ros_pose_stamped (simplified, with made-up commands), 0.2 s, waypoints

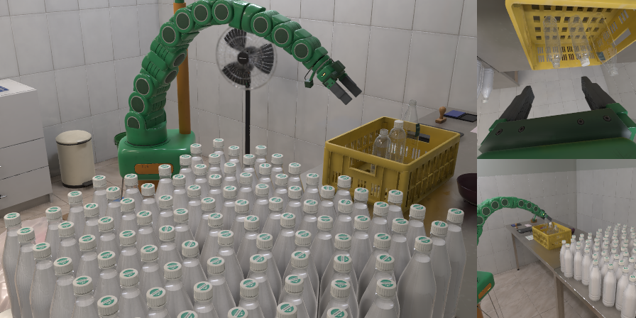R 475 744 1173, 38 67 -64, -87 50 0, 94. Camera 2077 359 1606, -93 1 -38, 1 100 0
pose: {position: {x: 0.4753, y: 0.7444, z: 1.1726}, orientation: {x: -0.453, y: 0.784, z: 0.214, w: 0.366}}
gripper: {position: 0.0936}

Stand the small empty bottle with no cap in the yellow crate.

finished: true
